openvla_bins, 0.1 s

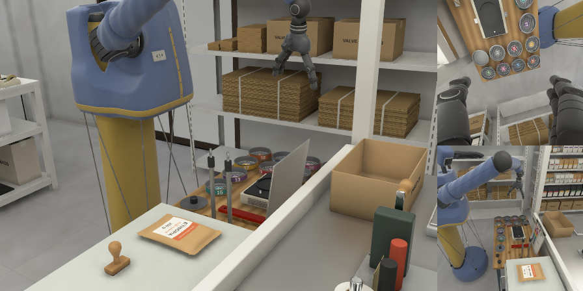R 291 -260 1703, 3 85 53, -65 -39 66, 152, tips 0 -92 177, 15 90 178, -15 90 178. Base. Camera 1556, -4 -93 -36

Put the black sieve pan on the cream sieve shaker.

129 128 128 124 127 128 255 128 128 128 128 128 128 128 128 128 128 128 128
